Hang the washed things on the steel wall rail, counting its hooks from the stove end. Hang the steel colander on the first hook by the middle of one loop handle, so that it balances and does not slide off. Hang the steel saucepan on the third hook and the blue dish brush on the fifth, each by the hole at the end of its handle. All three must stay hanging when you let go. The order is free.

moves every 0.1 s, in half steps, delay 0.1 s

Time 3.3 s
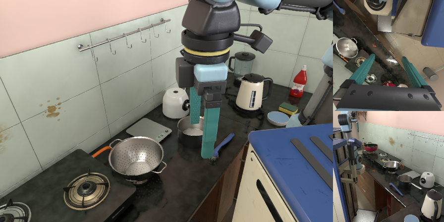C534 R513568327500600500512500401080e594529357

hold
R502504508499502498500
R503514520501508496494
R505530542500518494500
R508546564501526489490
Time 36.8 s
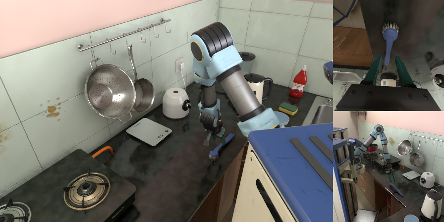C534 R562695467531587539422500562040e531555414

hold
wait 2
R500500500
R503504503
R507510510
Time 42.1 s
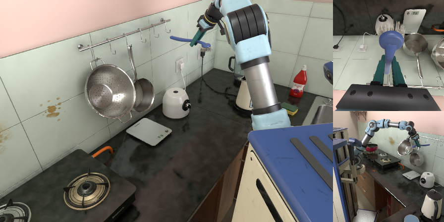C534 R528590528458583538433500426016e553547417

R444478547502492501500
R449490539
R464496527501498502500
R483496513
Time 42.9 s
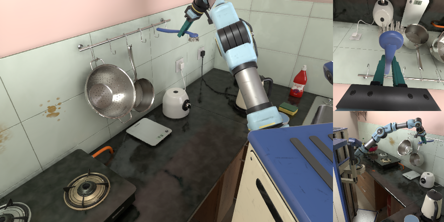C534 R516585538455582535438500421016e551558430

hold
R502498499
R500502500
R500506500500502500500
R500510500
R500512500
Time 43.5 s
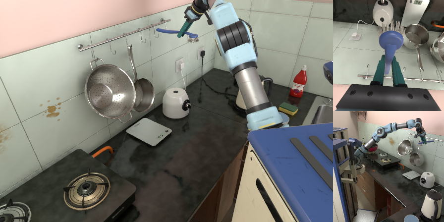C534 R516587539455582536437500422016e551558429

R500514500
R499514498
R501514498
R501514498
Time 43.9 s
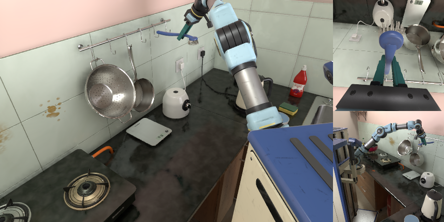C534 R516590539456582536437500422016e550558429

R502514499
R500510500
R502506499
hold
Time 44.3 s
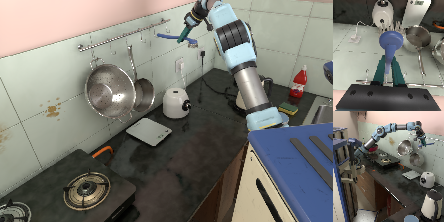C534 R516593539456582536437500422016e550557428

R501498498
hold
hold
R500504500503500503500
R498514501506500507500
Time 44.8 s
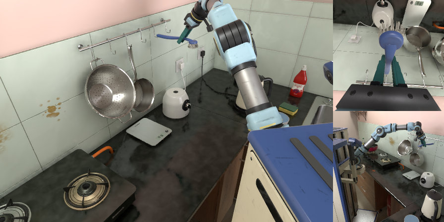C534 R516594539455581536437500422016e550557427

R498528501510500514500
R495538504514500519500e503476472
R493546504516500520500e505482480
R490552507516500519500
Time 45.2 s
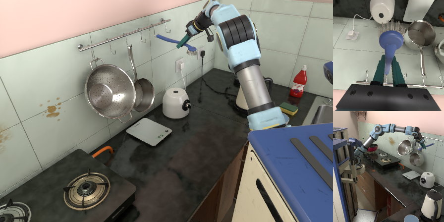C534 R514602540444570544438500422016e551552422

R483560513516500519500
R476566519516500519500
R468568526513500517500
R461564530513502515500
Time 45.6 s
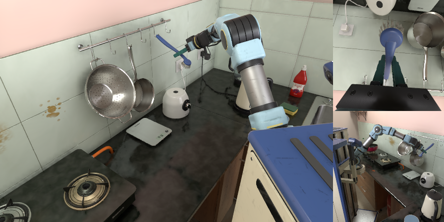C534 R509616544434555552438500421016e554554425

R454558536513502517500
R449550539513502517500
R443540543513502517500
R440532546513502517500e477560546
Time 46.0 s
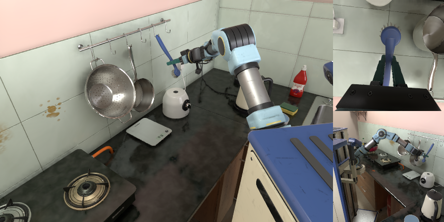C534 R498628553428539557438500422016e554564436

R437522549513500517500
R436514547513500517500
R451508539510502514500
R466504526507502509500
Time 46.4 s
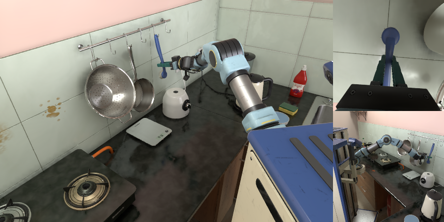C534 R486632562424525560438500422016e550575443

R485500513
hold
hold
R501498498498500501524
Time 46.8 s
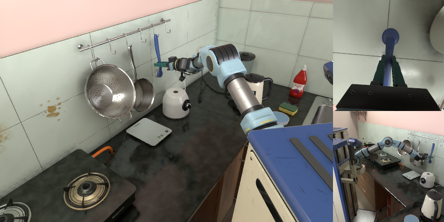C534 R483633565424521561437500422015e548580446

hold
hold
hold
hold
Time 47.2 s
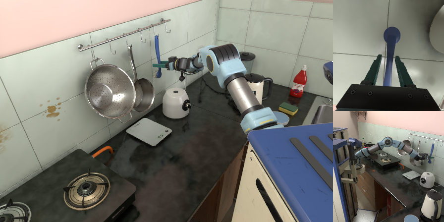C534 R483633565424521561437500422040e548580446

R508496492
R520494484499500498500
R539488470496500495500
R554486456493498491500
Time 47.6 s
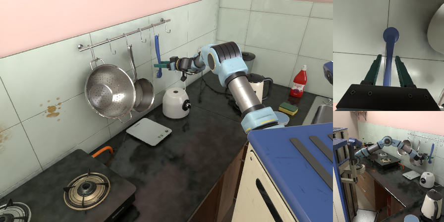C534 R488632561424524561437500422040e550576443

R563482449493498490500
R566484446491500490500
R567482444491500490500
R566482446493500490500
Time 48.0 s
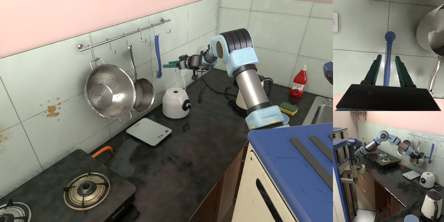C534 R502628550426533559437500422040e556562435

R555486458493500491500
R536492471495498495500
R519496484497498497500
hold
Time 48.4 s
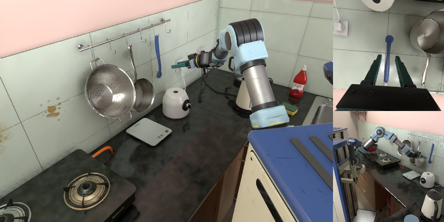C534 R510626543428538558438500422040e559556429

hold
hold
hold
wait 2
R498498499
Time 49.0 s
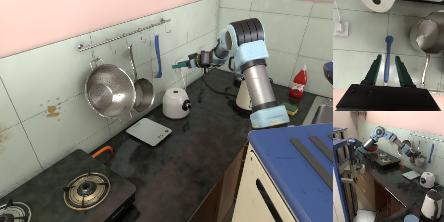C534 R510627543428538558438500422040e559556429

hold
hold
R502498499
hold
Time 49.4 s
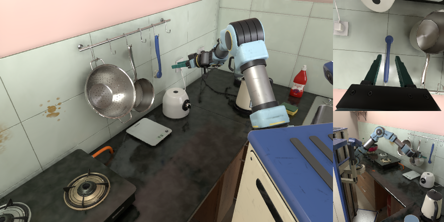C534 R510627543428538558438500422040e559556429

hold
hold
hold
hold
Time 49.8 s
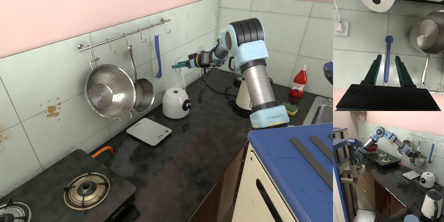C534 R510627543428538558438500422040e559556429

hold
hold
hold
hold
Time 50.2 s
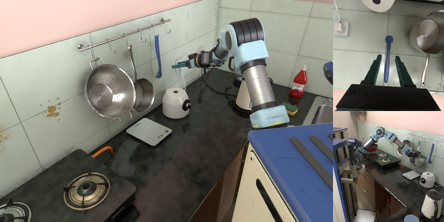C534 R510627543428538558438500422040e559556429

done
